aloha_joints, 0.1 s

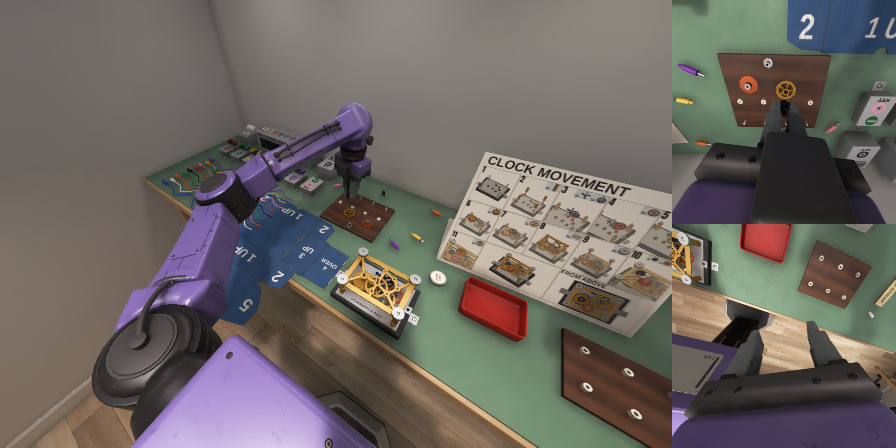R joints 152 57 69 108 75 143 -31, 370 -246 315, 0 0 -100, 46 -89 0, 62. L joints 88 43 107 73 -49 -131 -116, 602 293 106, 1 1 -100, 21 98 1, 12. Torso joints 670. Base. Head 32 46. Camera 118 43 536, 58 37 -72, 53 -85 0
[1.534, 0.754, 1.866, 1.279, -0.861, -2.280, -2.020, 0.13, 2.650, 1.002, 1.204, 1.887, 1.305, 2.494, -0.548, 0.66, 0.670, 0.000, 0.000, 0.000, 0.561, 0.811]

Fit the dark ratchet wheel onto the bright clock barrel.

[1.584, 0.854, 1.805, 1.601, -0.723, -2.288, -1.770, 0.00, 2.649, 1.003, 1.204, 1.889, 1.305, 2.492, -0.546, 0.66, 0.670, 0.000, 0.000, 0.000, 0.561, 0.811]
